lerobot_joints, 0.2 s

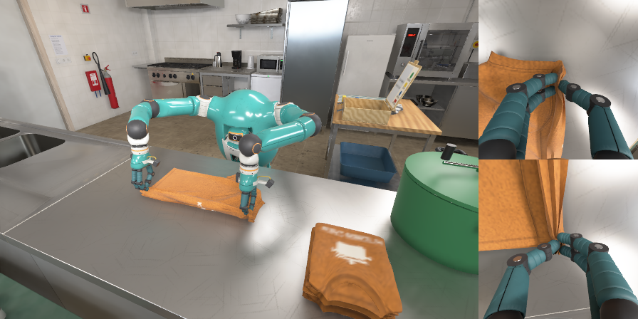R joints 114 55 -80 66 96 -86 37, 653 -209 43, 11 0 -99, 99 1 11, 0, tips 0 -6 143, 12 7 145, -12 8 145. L joints 115 56 -82 67 -83 85 36, 653 217 44, 11 0 -99, 99 0 11, 0, tips 0 8 143, 12 -8 145, -12 -9 146. Torso joints 408. Base. Camera 1237 402 576, -83 -30 -48, -34 94 -1
{"right_j1.pos": 114.2, "right_j2.pos": 54.5, "right_j3.pos": -80.3, "right_j4.pos": 66.4, "right_j5.pos": 95.9, "right_j6.pos": -85.8, "right_j7.pos": 36.6, "right_grip.pos": 0, "right_thumb_x.pos": 0.0, "right_thumb_y.pos": -6.0, "right_thumb_z.pos": 142.8, "right_index_x.pos": 11.5, "right_index_y.pos": 6.7, "right_index_z.pos": 144.9, "right_middle_x.pos": -11.5, "right_middle_y.pos": 8.3, "right_middle_z.pos": 145.3, "left_j1.pos": 115.1, "left_j2.pos": 55.6, "left_j3.pos": -82.3, "left_j4.pos": 66.6, "left_j5.pos": -82.7, "left_j6.pos": 84.9, "left_j7.pos": 36.4, "left_grip.pos": 0, "left_thumb_x.pos": 0.0, "left_thumb_y.pos": 8.2, "left_thumb_z.pos": 143.4, "left_index_x.pos": 11.5, "left_index_y.pos": -8.3, "left_index_z.pos": 145.0, "left_middle_x.pos": -11.5, "left_middle_y.pos": -9.4, "left_middle_z.pos": 145.6, "t1.pos": 408.3, "forward.pos": 0.0, "left.pos": 0.0, "turn_left.pos": 0.0}

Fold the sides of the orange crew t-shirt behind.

{"right_j1.pos": 113.6, "right_j2.pos": 52.6, "right_j3.pos": -80.3, "right_j4.pos": 62.7, "right_j5.pos": 95.8, "right_j6.pos": -85.7, "right_j7.pos": 34.6, "right_grip.pos": 0, "right_thumb_x.pos": 0.0, "right_thumb_y.pos": 10.0, "right_thumb_z.pos": 133.8, "right_index_x.pos": 11.5, "right_index_y.pos": -6.5, "right_index_z.pos": 138.8, "right_middle_x.pos": -11.5, "right_middle_y.pos": -6.5, "right_middle_z.pos": 138.2, "left_j1.pos": 114.5, "left_j2.pos": 53.6, "left_j3.pos": -82.4, "left_j4.pos": 63.0, "left_j5.pos": -82.7, "left_j6.pos": 84.8, "left_j7.pos": 34.5, "left_grip.pos": 0, "left_thumb_x.pos": 0.0, "left_thumb_y.pos": -8.7, "left_thumb_z.pos": 133.7, "left_index_x.pos": 11.5, "left_index_y.pos": 5.0, "left_index_z.pos": 138.9, "left_middle_x.pos": -11.5, "left_middle_y.pos": 5.7, "left_middle_z.pos": 138.5, "t1.pos": 408.3, "forward.pos": 0.1, "left.pos": 0.2, "turn_left.pos": 0.0}
